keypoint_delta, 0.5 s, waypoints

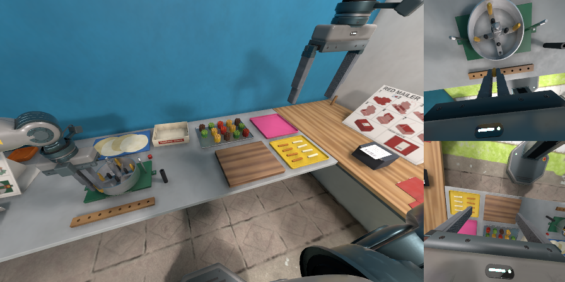R 301 181 408, 0 100 0, -96 0 -28, 128. L -422 466 276, 0 100 -1, 96 0 28, 11. Base. Camera 599, 0 67 75, 100 0 0

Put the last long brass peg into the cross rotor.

R500500500500500499500499499 L517515548488499501510499507 B500499500
